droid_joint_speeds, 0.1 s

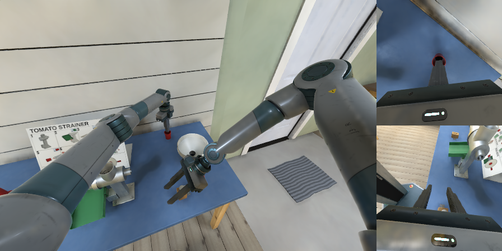R joints 104 12 -134 122 134 -5 121, 365 103 136, -30 64 -71, 91 42 0, 50. L joints 74 14 -69 39 -113 88 -89, 807 210 77, 0 0 -100, 93 -38 0, 0. Torso joints 734. Base. Camera 142 8 689, 76 7 -64, 9 -100 0

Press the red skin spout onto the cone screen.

[0.00, -0.01, 0.00, 0.00, 0.00, 0.01, 0.00, 0.61, -0.03, -0.05, -0.02, -0.13, 0.00, -0.09, -0.06, 1.00, 0.000, 0.000, 0.000, 0.00]
